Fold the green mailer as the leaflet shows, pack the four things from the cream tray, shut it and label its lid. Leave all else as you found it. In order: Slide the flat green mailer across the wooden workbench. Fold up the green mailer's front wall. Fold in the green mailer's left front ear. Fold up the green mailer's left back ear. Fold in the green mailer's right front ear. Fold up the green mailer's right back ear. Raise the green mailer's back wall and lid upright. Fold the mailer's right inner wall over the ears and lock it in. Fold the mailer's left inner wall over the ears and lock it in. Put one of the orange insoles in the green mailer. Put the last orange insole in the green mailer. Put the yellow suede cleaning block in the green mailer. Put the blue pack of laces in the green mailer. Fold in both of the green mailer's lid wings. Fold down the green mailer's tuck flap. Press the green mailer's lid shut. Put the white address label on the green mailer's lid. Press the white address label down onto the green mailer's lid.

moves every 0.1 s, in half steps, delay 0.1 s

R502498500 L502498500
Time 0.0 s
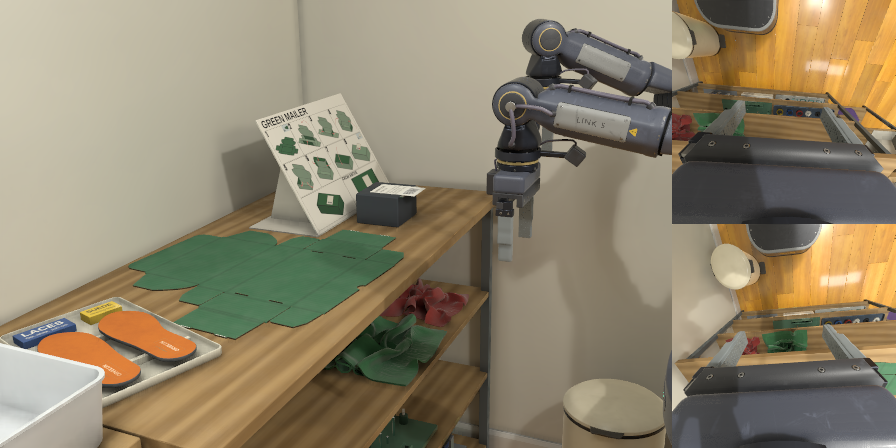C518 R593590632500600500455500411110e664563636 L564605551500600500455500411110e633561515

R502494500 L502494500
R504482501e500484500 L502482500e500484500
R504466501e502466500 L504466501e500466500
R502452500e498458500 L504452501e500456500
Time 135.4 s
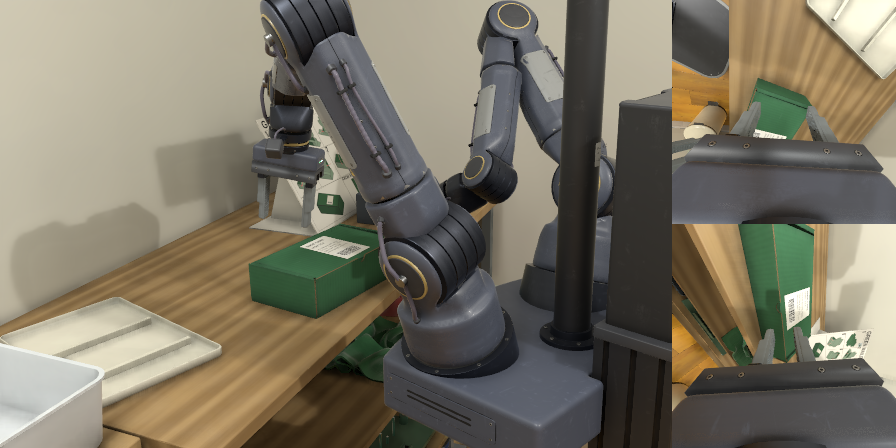C518 R517613594434556550455417534027e574527619 L470596571486598511406484529066e488510494

L500500498
hold
hold
hold
R504500499
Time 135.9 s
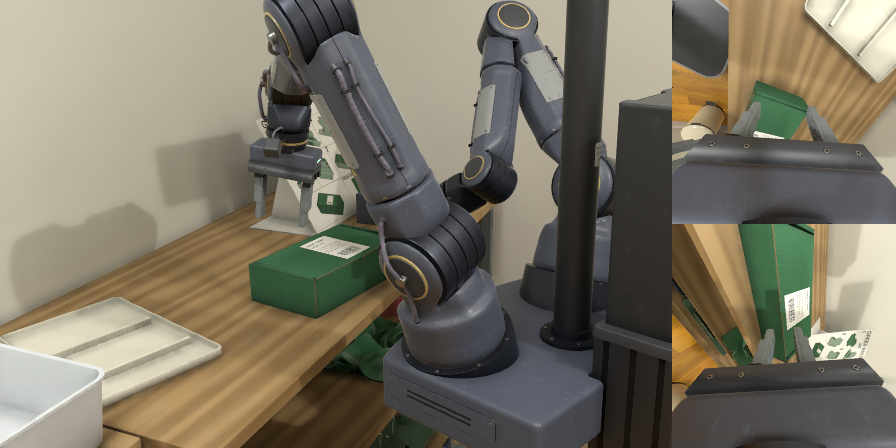C518 R517613594434556550455417534027e574527619 L469596570486598511406484529066e489509492

L502498500
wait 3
R502500498500500500540 L502498498500500500540
R502500498500500500540 L502498498500500500540
R502498500500500500540 L502498498500500500540
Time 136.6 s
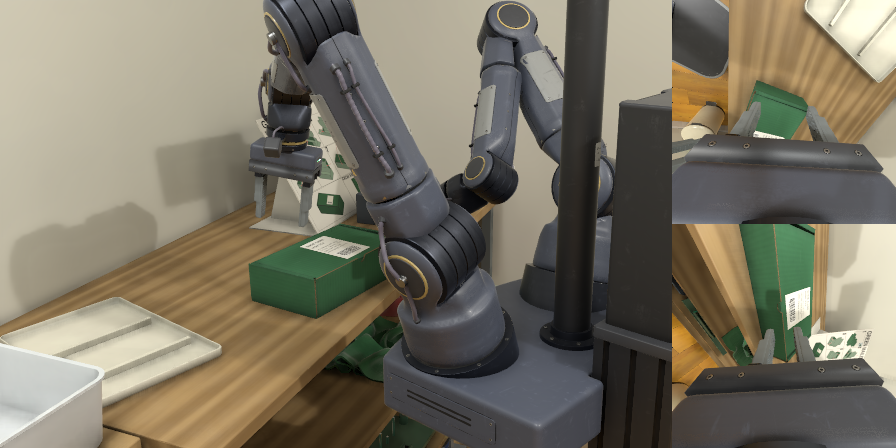C518 R518613594434557550455418534027e573527619 L470596571486598510406484529066e489509492

R502498500500500500540 L502500498500500500540
R500498498500500500540 L502500500500500500540
R500500498500500500540 L502498500500500500528
R502500498500500500540
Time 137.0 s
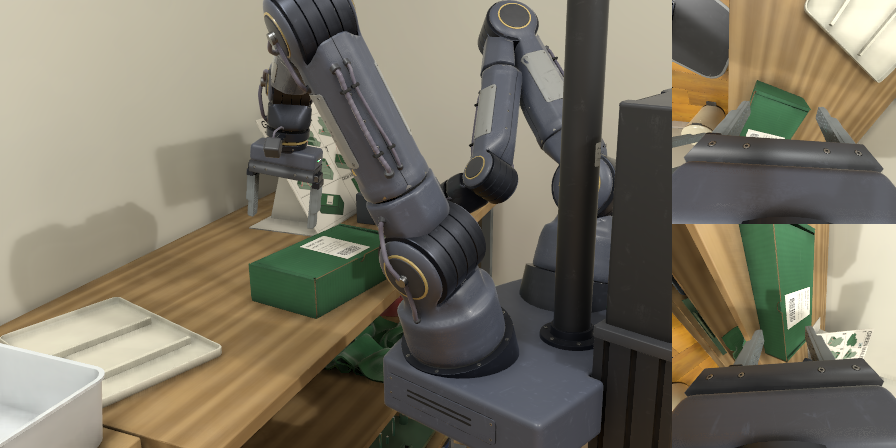C518 R518613594434557550455418534060e574527619 L470596571486599510406484529096e489509493

R502498498500500500540 L502498498
R502498498500500500529
hold
hold
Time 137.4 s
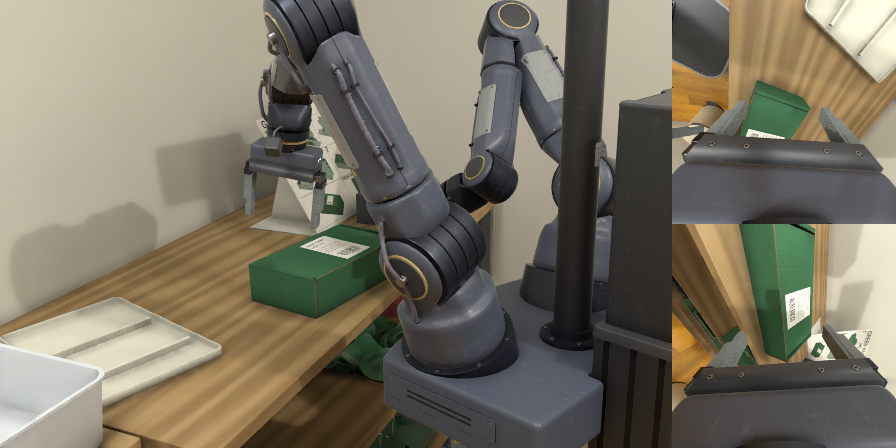C518 R518613594434557550455418534110e574527619 L470596571486599510406484529106e489509493

hold
hold
hold
hold
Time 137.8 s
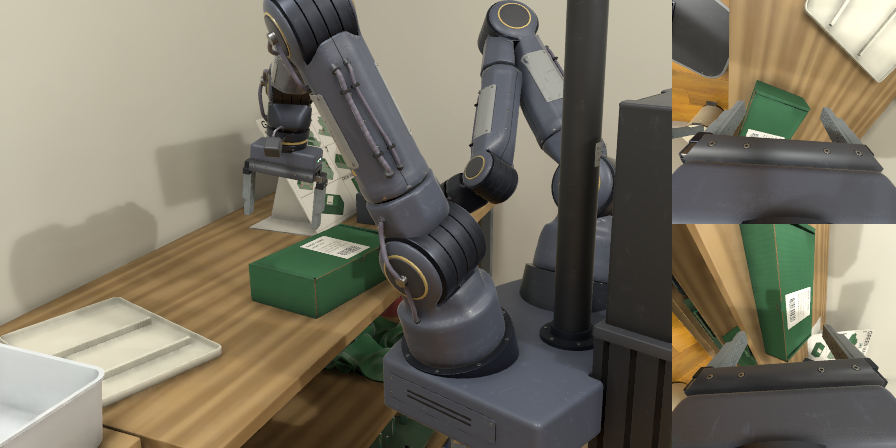C518 R518613594434557550455418534110e574527619 L470596571486599510406484529109e489509493

hold
hold
hold
hold
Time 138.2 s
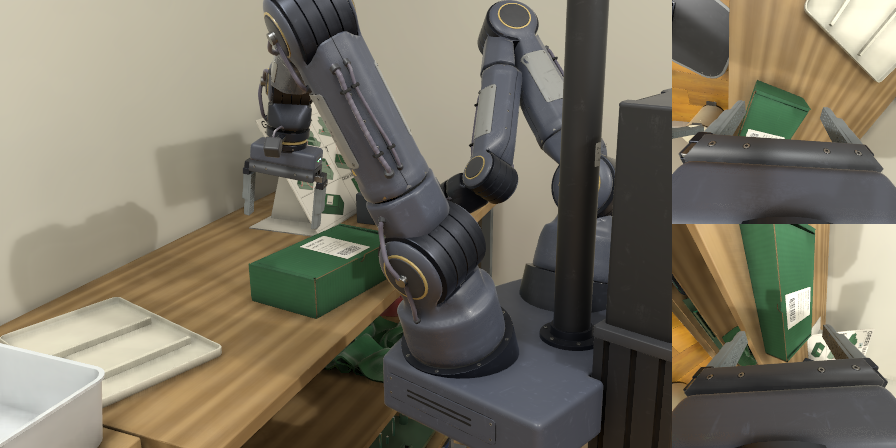C518 R518613594434557550455418534110e574527619 L470596571486599510406484529109e489509493

done
